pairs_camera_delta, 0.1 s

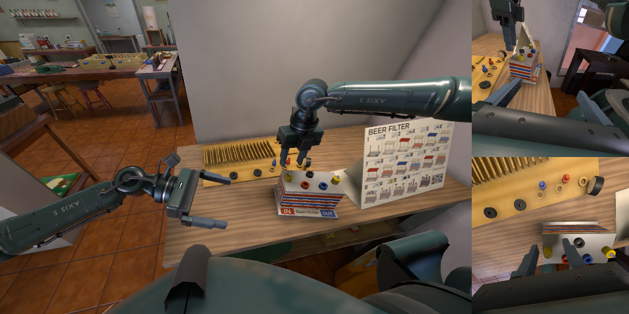R 177 13 502, 1 75 66, 99 -11 11, 47. L -29 107 388, 96 24 16, -5 68 -73, 110. Base. Camera 503, 0 -74 -67

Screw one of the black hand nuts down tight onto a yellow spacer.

R: position x=-38 y=-4 z=+13 rotation rx=+0.0 ry=-7.8 rz=-6.2 | L: position x=+54 y=+16 z=+9 rotation rx=+0.4 ry=+0.2 rz=+0.3 | base forward=+0 left=+0 turn_left=+0.0
